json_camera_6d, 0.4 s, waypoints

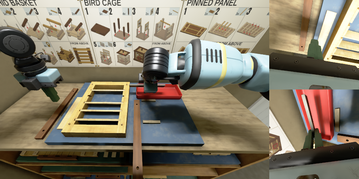R 61 -21 478, 1 23 97, -1 97 -23, 6. L -319 35 393, 0 77 63, 100 0 -1, 0. Base. Head -1 40. Camera 386, 0 -77 -64
{"right": {"position": [0.061, -0.021, 0.478], "rotation": [1.000, 0.007, -0.010, -0.009, 0.973, -0.230], "gripper": 0.006}, "left": {"position": [-0.319, 0.035, 0.393], "rotation": [0.007, -0.633, 0.774, 1.000, 0.003, -0.006], "gripper": 0.000}, "base": [0.000, 0.000, 0.000], "head": [-0.021, 0.691]}

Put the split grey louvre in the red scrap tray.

{"right": {"position": [0.124, -0.033, 0.496], "rotation": [1.000, 0.006, -0.010, -0.008, 0.976, -0.219], "gripper": 0.000}, "left": {"position": [-0.281, 0.055, 0.409], "rotation": [0.011, -0.636, 0.771, 1.000, 0.004, -0.010], "gripper": 0.000}, "base": [0.000, 0.000, 0.000], "head": [-0.020, 0.691]}
